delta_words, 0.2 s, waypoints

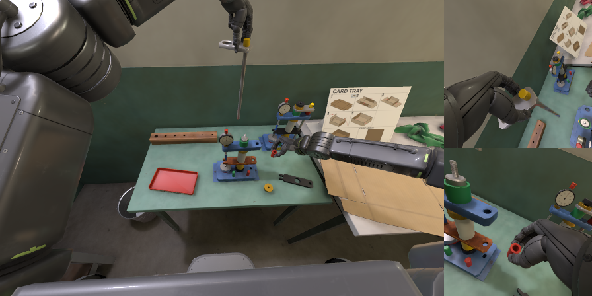R 228 507 395, -36 93 1, -4 -2 100, 14, tips 12 25 105, 20 52 105, 4 51 105, -9 36 47, -18 35 42. L 51 133 483, 1 100 1, -49 1 -87, 35, tips 14 -15 105, 20 -62 105, 6 -62 105, -8 -36 47, -18 -35 43. Base. Head -3 50. Camera 688, 0 77 64, 100 0 0

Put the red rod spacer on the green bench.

R down 70 tipleft 4 close 14t502516495i499491497m501493497r500500500l500500500 L left 50 down 20 away 10 ccw 2 close 14t502462485i498521494m499519493r500501501l501501501 B500500500 E500500
